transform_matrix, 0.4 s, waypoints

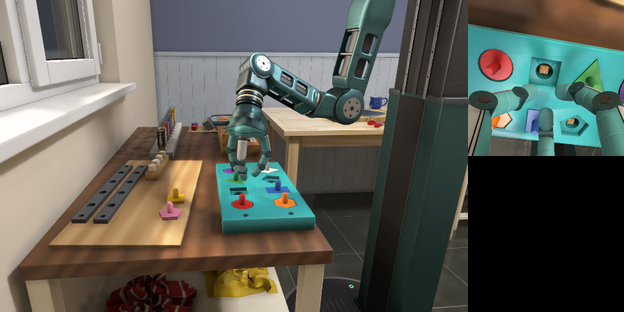R 410 118 884, 1 -1 -100, -36 -93 0, 26, tips 0 -21 152, 18 11 152, -18 11 153. Base. Camera 517 827 1154, -10 -95 -31, -99 11 1
matrix: 0.932 -0.363 0.010 0.410 -0.363 -0.932 -0.009 0.118 0.012 0.004 -1.000 0.884; gripper: 0.026; thumb: 0.000 -0.021 0.152; index: 0.018 0.011 0.152; middle: -0.018 0.011 0.153
base: 0.000 0.000 0.000

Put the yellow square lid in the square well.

matrix: 0.932 -0.363 0.003 0.574 -0.363 -0.932 -0.001 0.103 0.003 0.000 -1.000 0.869; gripper: 0.025; thumb: 0.000 -0.021 0.153; middle: -0.019 0.010 0.153
